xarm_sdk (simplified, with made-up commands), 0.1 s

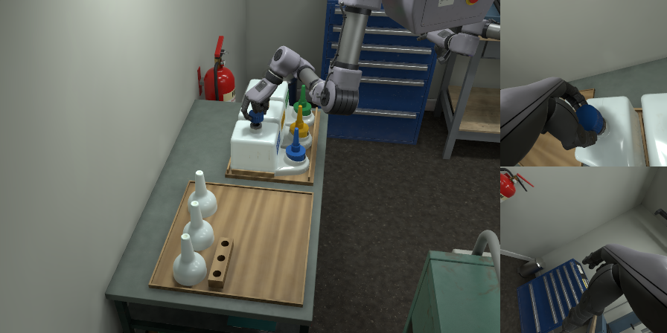R 310 -300 330, 56 -32 -77, 83 26 49, 96, tips 15 -12 123, 26 105 124, 5 106 125, -16 106 122, -40 102 103. L 257 455 242, 0 0 -100, 8 -100 0, 46, tips 15 -16 124, 23 -78 125, 5 -76 125, -12 -43 56, -28 -40 51. Base. Camera -1146 997 1234, 73 -27 -63, -36 -93 -1
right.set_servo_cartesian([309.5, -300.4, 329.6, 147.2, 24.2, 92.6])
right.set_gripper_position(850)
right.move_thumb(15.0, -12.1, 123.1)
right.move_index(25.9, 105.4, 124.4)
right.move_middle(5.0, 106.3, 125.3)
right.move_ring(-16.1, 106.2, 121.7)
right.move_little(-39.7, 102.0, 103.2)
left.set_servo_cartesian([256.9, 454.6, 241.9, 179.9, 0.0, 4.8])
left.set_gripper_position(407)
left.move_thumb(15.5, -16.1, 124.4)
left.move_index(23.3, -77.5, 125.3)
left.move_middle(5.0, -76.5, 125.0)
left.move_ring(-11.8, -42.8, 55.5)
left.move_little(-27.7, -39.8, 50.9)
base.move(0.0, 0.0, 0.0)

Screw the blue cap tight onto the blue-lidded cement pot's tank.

right.set_servo_cartesian([309.1, -300.2, 329.4, 147.3, 24.2, 92.6])
right.move_thumb(15.0, -12.0, 123.1)
right.move_ring(-16.1, 106.2, 121.8)
left.set_servo_cartesian([256.0, 455.0, 230.9, 179.9, 0.0, 4.8])
left.set_gripper_position(277)
left.move_thumb(16.1, -30.4, 122.3)
left.move_index(22.3, -69.6, 124.2)
left.move_middle(5.0, -69.6, 123.3)
left.move_ring(-11.6, -42.5, 55.8)
left.move_little(-27.5, -39.9, 50.9)
base.move(-0.1, -0.2, 0.0)
